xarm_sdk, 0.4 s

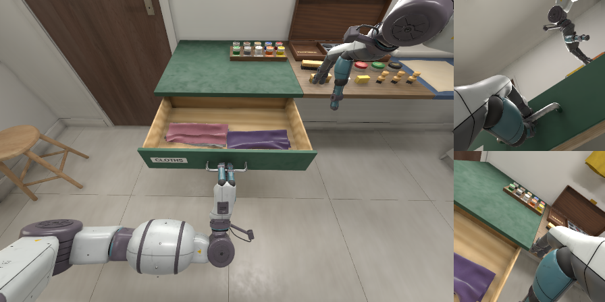R 734 -304 922, -2 0 -100, 100 0 -2, 119, tips 21 -13 152, 30 130 154, 6 130 154. L 573 6 711, 99 1 -15, -15 -1 -99, 0, tips 21 -50 152, 31 -63 155, 6 -59 152. Base. Camera 253 1 1222, 62 1 -79, 2 -100 0
right.set_servo_cartesian([734.4, -303.9, 922.4, -178.9, 0.2, 90.0])
right.set_gripper_position(850)
right.move_thumb(21.0, -13.4, 151.9)
right.move_index(29.9, 129.6, 153.6)
right.move_middle(5.8, 129.8, 154.5)
left.set_servo_cartesian([572.9, 6.3, 711.2, -98.9, -0.7, -89.2])
left.set_gripper_position(0)
left.move_thumb(21.0, -50.0, 151.9)
left.move_index(30.6, -63.2, 154.8)
left.move_middle(5.8, -59.3, 152.4)
base.move(0.0, 0.0, 0.0)

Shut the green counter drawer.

right.set_servo_cartesian([734.7, -303.9, 922.2, -178.9, 0.2, 90.0])
right.move_thumb(21.1, -12.5, 152.1)
right.move_index(29.9, 129.9, 153.7)
right.move_middle(5.8, 130.0, 154.4)
left.set_servo_cartesian([606.2, 6.2, 711.3, -98.9, -0.5, -89.2])
left.move_thumb(24.5, -74.9, 141.2)
left.move_index(28.2, -42.7, 145.3)
left.move_middle(6.4, -54.0, 149.3)
base.move(0.0, 0.1, 0.0)
